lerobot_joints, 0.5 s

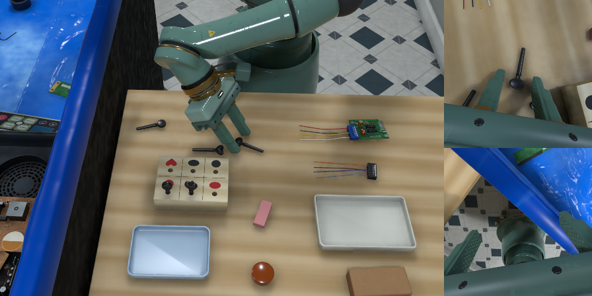R joints 125 22 -100 91 -104 107 -147, 519 -78 204, 0 0 -100, 0 -100 0, 110. L joints 96 19 -101 63 117 -130 11, 602 255 16, -9 56 -82, 99 16 0, 37. Torso joints 227. Camera 1094 542 721, -51 -34 -79, -57 82 2
{"right_j1.pos": 124.8, "right_j2.pos": 22.1, "right_j3.pos": -99.7, "right_j4.pos": 91.1, "right_j5.pos": -104.3, "right_j6.pos": 107.4, "right_j7.pos": -147.2, "right_grip.pos": 100, "left_j1.pos": 96.0, "left_j2.pos": 18.8, "left_j3.pos": -100.9, "left_j4.pos": 63.1, "left_j5.pos": 116.7, "left_j6.pos": -130.0, "left_j7.pos": 11.3, "left_grip.pos": 34, "t1.pos": 226.6}

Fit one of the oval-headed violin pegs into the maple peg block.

{"right_j1.pos": 124.8, "right_j2.pos": 22.0, "right_j3.pos": -99.7, "right_j4.pos": 90.9, "right_j5.pos": -104.2, "right_j6.pos": 107.5, "right_j7.pos": -147.3, "right_grip.pos": 100, "left_j1.pos": 95.7, "left_j2.pos": 18.8, "left_j3.pos": -100.8, "left_j4.pos": 62.9, "left_j5.pos": 116.4, "left_j6.pos": -129.7, "left_j7.pos": 11.0, "left_grip.pos": 0, "t1.pos": 226.2}
